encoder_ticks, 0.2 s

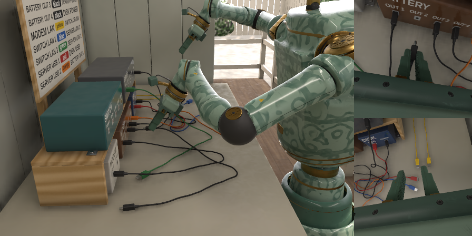R joints 143 89 -116 128 103 -87 66, 480 -394 1046, 60 1 -80, 0 -100 -1, 31. L joints 73 18 -69 100 70 -114 105, 586 49 892, 57 0 -82, -1 -100 0, 11. Torso joints 258. Base. Camera 508 1023 1324, 0 -92 -39, -100 1 -2
3678,3062,726,3504,3216,1057,2800,31,2882,2254,1261,3184,2841,753,3248,11,258,0,0,2048

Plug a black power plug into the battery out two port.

3678,3062,726,3504,3216,1058,2800,31,2874,2227,1254,3104,2785,824,3196,0,258,0,0,2048
